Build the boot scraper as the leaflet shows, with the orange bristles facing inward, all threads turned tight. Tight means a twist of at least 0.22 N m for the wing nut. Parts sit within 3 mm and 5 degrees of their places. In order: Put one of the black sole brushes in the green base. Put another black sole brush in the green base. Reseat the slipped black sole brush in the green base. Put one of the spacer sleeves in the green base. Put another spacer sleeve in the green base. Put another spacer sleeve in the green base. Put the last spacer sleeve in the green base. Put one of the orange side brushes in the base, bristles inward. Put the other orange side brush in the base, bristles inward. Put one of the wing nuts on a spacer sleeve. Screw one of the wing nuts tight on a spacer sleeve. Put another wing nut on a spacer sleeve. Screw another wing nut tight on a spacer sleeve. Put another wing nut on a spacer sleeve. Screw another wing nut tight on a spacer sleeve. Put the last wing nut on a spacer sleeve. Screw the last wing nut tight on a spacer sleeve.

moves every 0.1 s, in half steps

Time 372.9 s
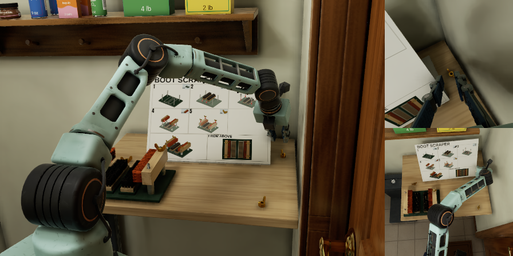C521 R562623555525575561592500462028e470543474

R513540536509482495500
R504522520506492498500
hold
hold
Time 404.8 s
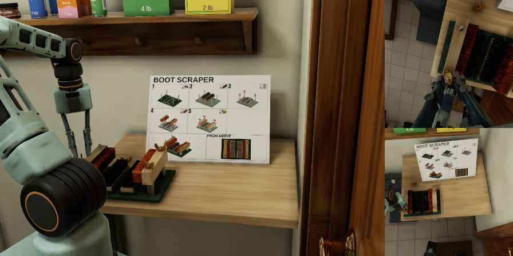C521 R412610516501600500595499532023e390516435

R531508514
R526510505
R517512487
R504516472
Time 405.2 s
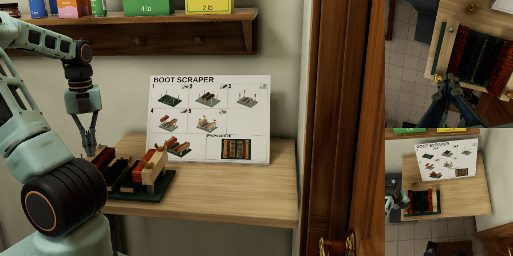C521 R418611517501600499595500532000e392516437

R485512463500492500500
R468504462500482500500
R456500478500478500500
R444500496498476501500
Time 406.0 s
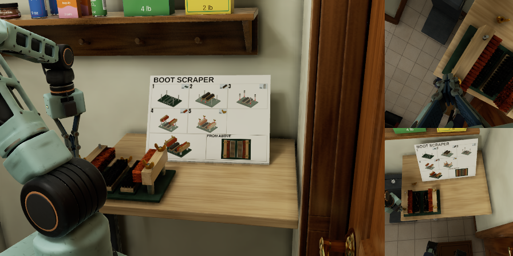C521 R406613518501600499582500558000e390516436

R546500528501476502500
R556502506500478500500
R549500475500478500500
R535498454502476499500
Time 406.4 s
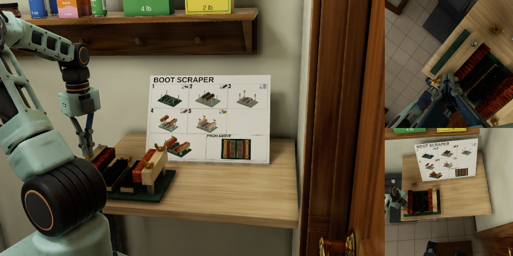C521 R416614520500600499570501571000e395515439

R507498446500476500500
R477500450500476500500
R455502467498476499500
R443500490498476499500
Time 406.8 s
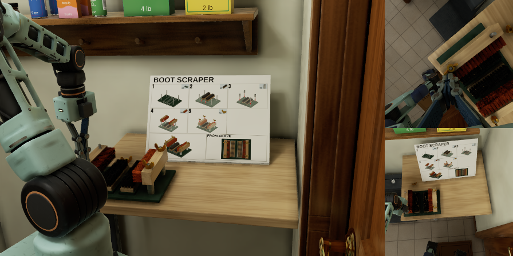C521 R414613510500600500558500581000e397509430

R452502520498478501500
R464502542499476502500
R493500554501476502500
R520500553501476502500
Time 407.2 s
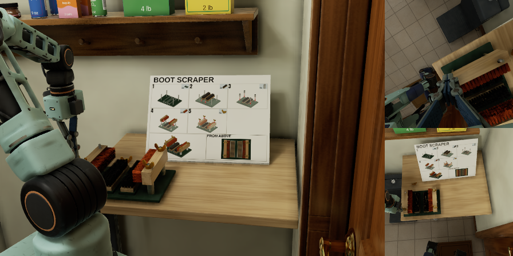C521 R406614516501600498540501591000e396512436

R540500538502476501500
R553502511500478500500
R551498481502478499500e521482492
R540500459502476499500e521474471
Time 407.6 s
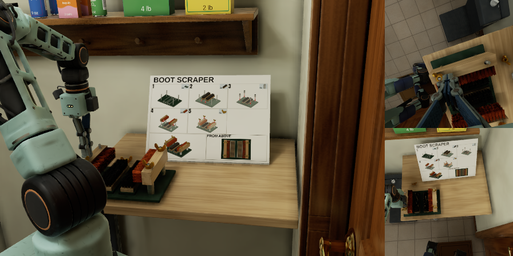C521 R415614520500600499524501597000e400512440

R509500447500476500500e507476458
R486500446498476501500e493484456
R462500463500476500500
R446500487499476498500
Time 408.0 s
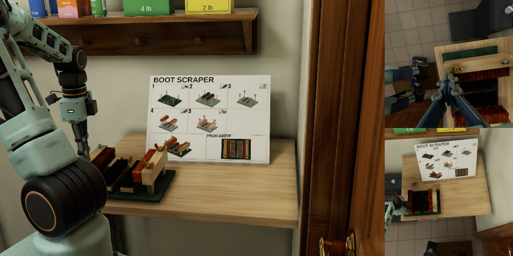C521 R414614510500600500505500600000e401507431

R446502514498478499500
R457502540498478501500
R488502551498476501500
R512500555501476502500
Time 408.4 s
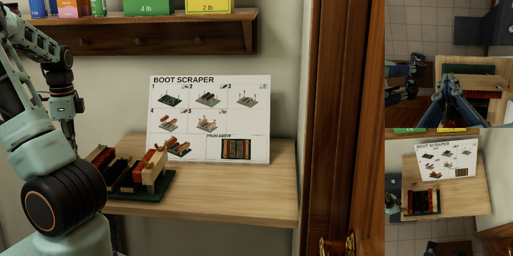C521 R406614516501600499488501599000e398511436

R537500539501476502500
R553500516501478502500
R555500490502478499500e512492497
R544500464502476499500e503484474
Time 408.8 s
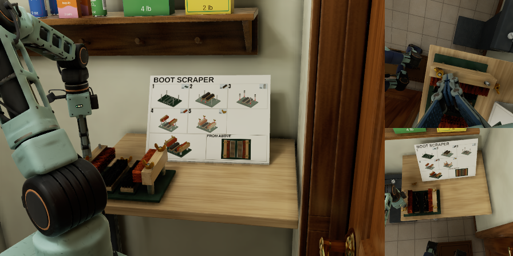C521 R415614520500600499470501596000e401512440

R514500450500476500500e503478462
R492500446500478500500e495480456
R465500460500476500500e487490462
R448500478498476501500
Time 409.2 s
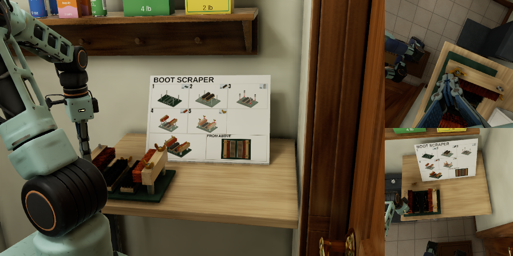C521 R414614510500600500454500589000e400508431

R446500508498476501500
R458500533499476498500
R479502550500478500500
R504502557500478500500
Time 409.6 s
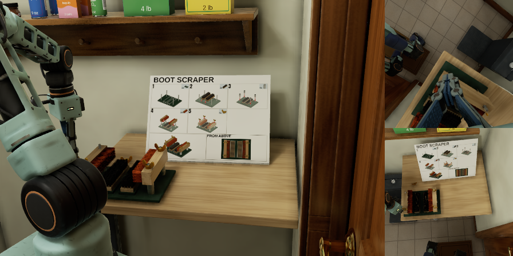C521 R405614515501600499438501579000e398511435

R534502544501476502500
R550500527502476501500
R541490511502484501500
R516478499
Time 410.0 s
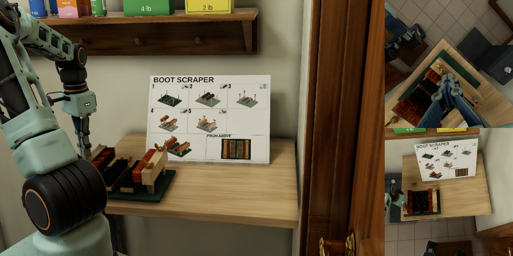C521 R413614522500600499427500568000e402512441

R498480480
R486490458500500500540e498482463
R487496464499500498540
R494496485499500498540
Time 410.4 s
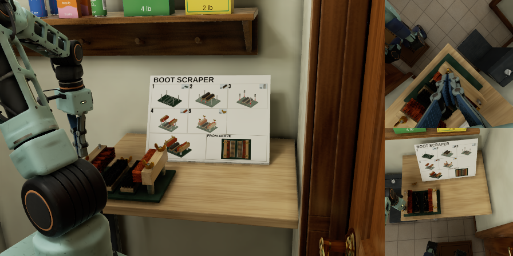C521 R411611516500600500426500568007e402508435

R500508500498500501537
R502522499
R502528499
R500524500500500500464
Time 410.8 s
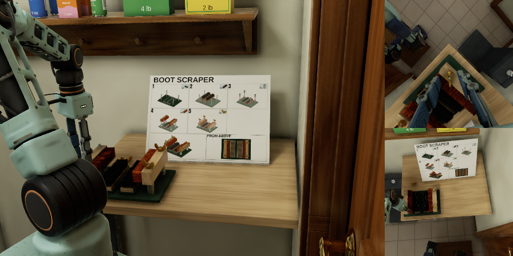C521 R412614515500600499426501568044e401509436

R498516501
R500508500
hold
R500502500
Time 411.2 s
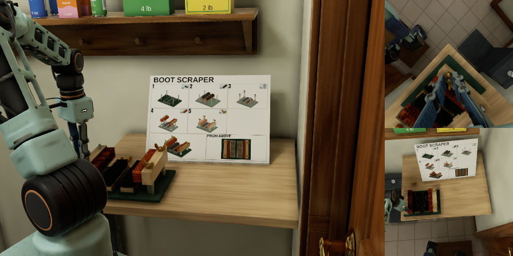C521 R411617516500600499426500568017e401510437

hold
hold
hold
hold
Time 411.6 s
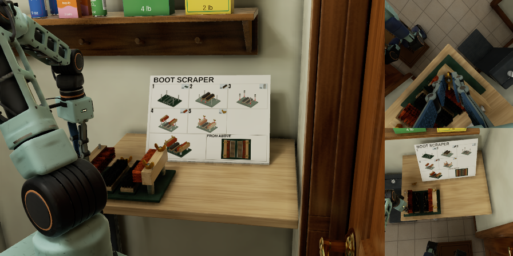C521 R411617516500600499426500568016e401510437

R501500498499544498500
R501500498499586498500
R502500499499600498500e462520497
R502500499499602498500
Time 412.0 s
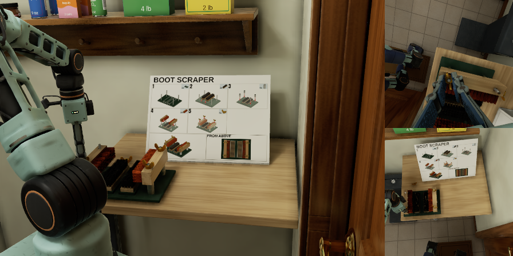C521 R411617516500600499478501597016e396512436

R504500499499604498500
R503500497501602498500e458528498
R503500497501602498500
R503500497499600498500
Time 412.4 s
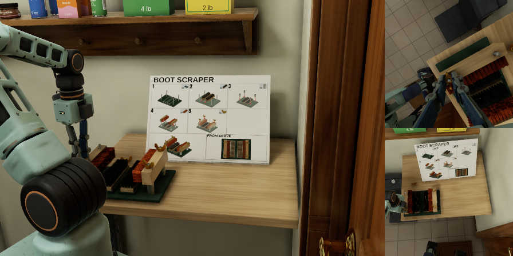C521 R411617516500600500551500586016e388518436

R503500497499588498500
R503500497499572498500e469528501
R503500497499568498500
R503500497499566498500
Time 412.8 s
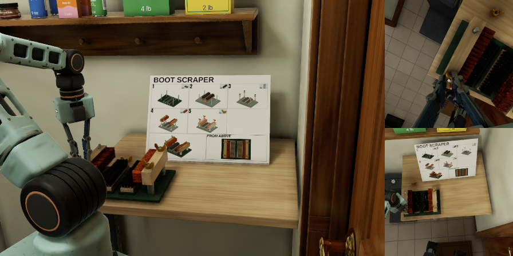C521 R411617516500600500588500547016e382523436

R501500498499568498500
R502500499499564498500
R502500499499550498500
R502500501500532500500
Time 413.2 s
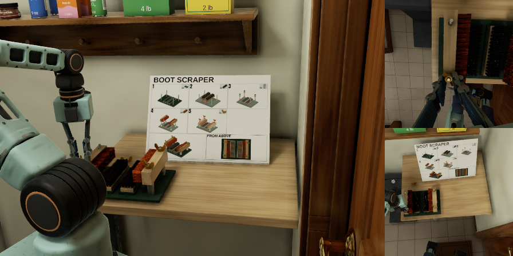C521 R411617515500600499600500508017e378527437

R502500501500524500500
R502500501500522500500
R502500501501522498500e488514501
R502500501501528498500
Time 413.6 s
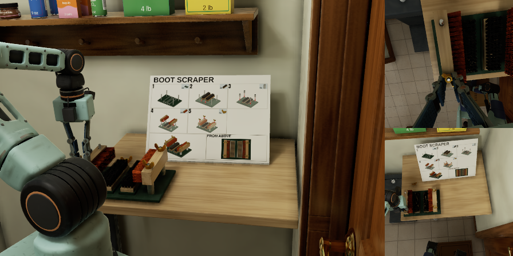C521 R411617515500600499600500493017e377529437

R502500501499544498500
R500500500500488500500
hold
hold
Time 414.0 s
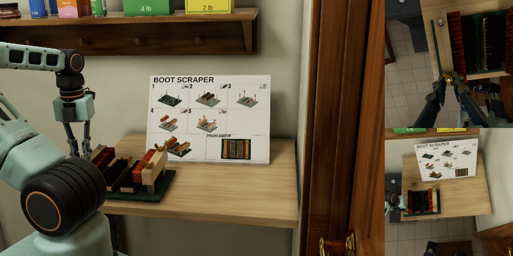C521 R411617515500600499600500494017e377529437

hold
hold
R500500500500498500529
hold
hold
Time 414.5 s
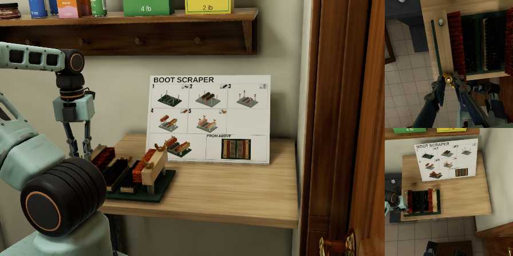C521 R411617515500600499600500495021e377529437

R500500500500500500500
hold
hold
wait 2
R500462500500504500500
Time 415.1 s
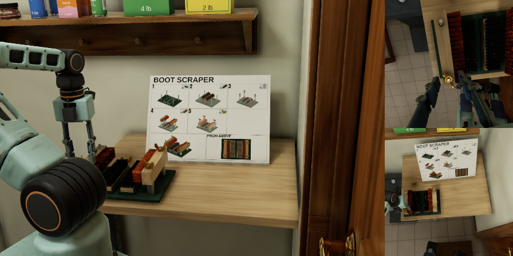C521 R411617515500600499600500495046e377529437

R500430508500514500497
R510442547500538500500
R519476592500560500500
R524502616500570500500e527564607
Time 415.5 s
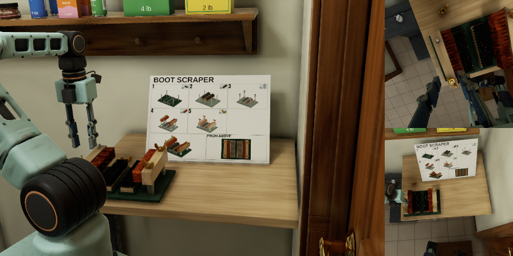C521 R413606525500600499595500469043e380530445

R525514620500570500497e541572611
R529522619502568499500
R537528618502570501500
R548534607502572501500
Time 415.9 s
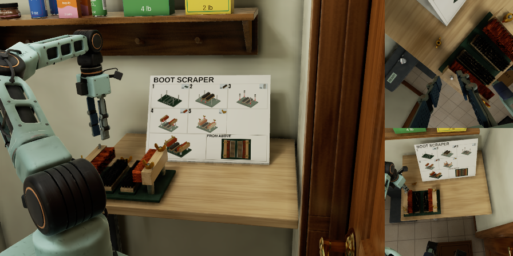C521 R419610551500600498567499425040e393546468

R561544593504572501500
R557562567504562501500
R548572542504552501500
R527568519502538501500
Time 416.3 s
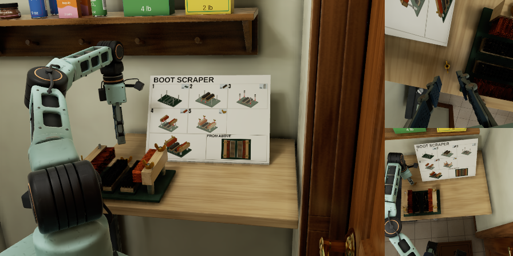C521 R431622565500600499525499403040e409558481

R510552505502522501500
R502528501502510499500
hold
hold
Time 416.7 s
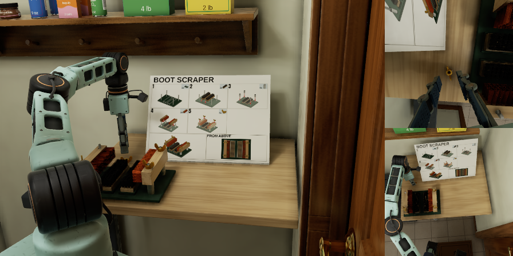C521 R433629566500600500515500401040e408561482

R500500500
R500504500
R500526500
R499548498
R500552500
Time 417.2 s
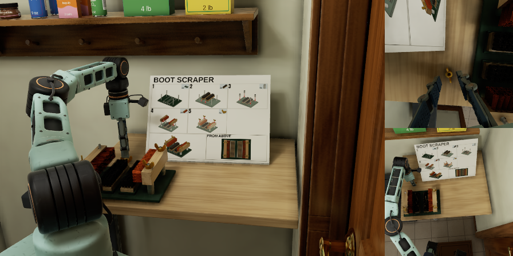C521 R433635566500600500515500401040e407563482

R500536500
R500520500
hold
R499500498
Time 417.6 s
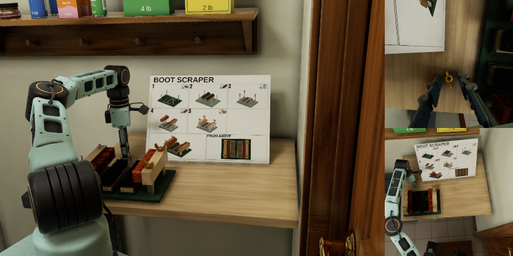C521 R433640566500600500515500401040e407566482

R500500500500500500468
hold
hold
hold
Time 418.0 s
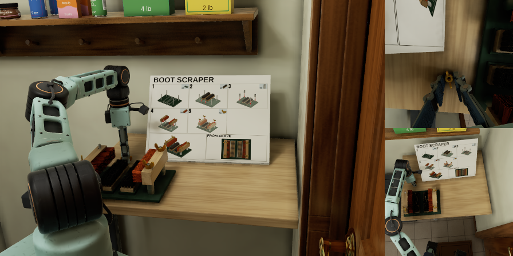C521 R433640566500600500515500401017e407566482

hold
hold
hold
hold
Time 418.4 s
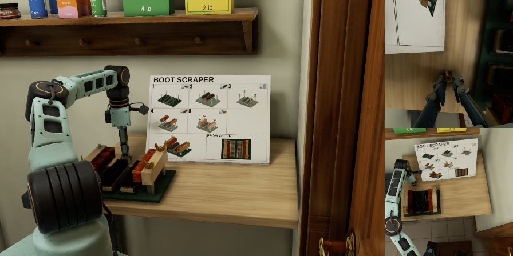C521 R433640566500600500515500401016e407566482

R500462500500496500500
R497422497500490500500
R489398483500476500500
R475400466500460500500
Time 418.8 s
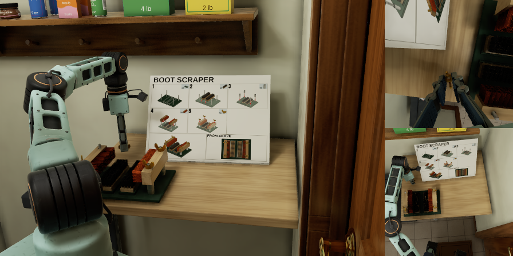C521 R432626565500600500524500403016e406558480

R458412443500450500500e442440450
R446432422500446500500e423444435
R440448416498446499500
R444464423497450497500
